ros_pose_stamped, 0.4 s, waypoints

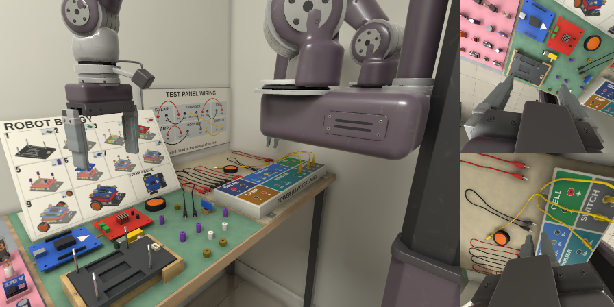R 413 -249 126, 14 -3 -99, -89 -43 -12, 19. L 309 401 233, 1 0 -100, 30 -95 0, 94. Base. Camera -158 550 358, 68 -68 -27, -70 -71 1
right_pose: {position: {x: 0.4131, y: -0.2493, z: 0.1262}, orientation: {x: -0.843, y: 0.532, z: -0.068, w: 0.027}}
right_gripper: {position: 0.0185}
left_pose: {position: {x: 0.3094, y: 0.4006, z: 0.2333}, orientation: {x: -0.988, y: -0.152, z: -0.003, w: 0.001}}
left_gripper: {position: 0.0940}
base: {forward: 0.0000, left: 0.0000, turn_left: 0.000}

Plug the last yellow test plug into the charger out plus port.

right_pose: {position: {x: 0.5007, y: -0.1965, z: 0.1222}, orientation: {x: -0.671, y: 0.740, z: -0.030, w: 0.027}}
left_pose: {position: {x: 0.3090, y: 0.4007, z: 0.2332}, orientation: {x: -0.988, y: -0.152, z: -0.003, w: 0.000}}
base: {forward: 0.0000, left: 0.0001, turn_left: 0.000}
